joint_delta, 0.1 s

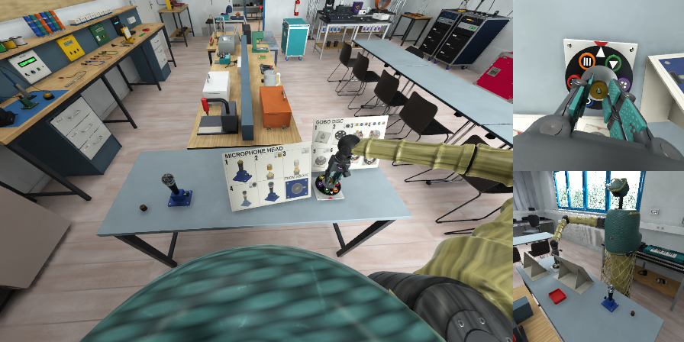R joints 103 77 54 113 83 67 -123, 590 -489 943, 0 0 -100, 34 94 0, 27. Torso joints 806. Base. Head -10 50. Camera 126 -15 1650, 63 -11 -77, -17 -98 0

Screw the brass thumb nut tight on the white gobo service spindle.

R503500498501501500735490 B500500500
